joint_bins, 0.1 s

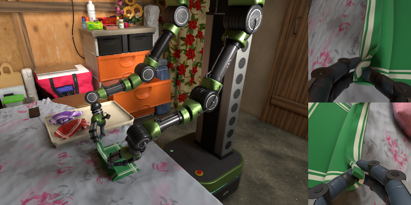R joints 6 29 51 25 -91 -44, 668 -132 554, 42 69 -58, 71 14 69, 0, tips 0 -7 145, 12 3 147, -12 3 146. L joints -1 24 60 24 -86 -25, 682 87 554, 56 -55 -62, -72 3 -69, 0, tips 0 8 143, 12 -5 146, -12 -4 146. Torso joints 399. Base. Camera 947 809 1192, -51 -75 -41, -82 57 0

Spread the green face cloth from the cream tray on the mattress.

128 123 134 127 127 129 0 128 128 128 128 128 128 128 128 128 128 123 133 128 127 128 0 128 128 128 128 128 128 128 128 128 128 128 128 128
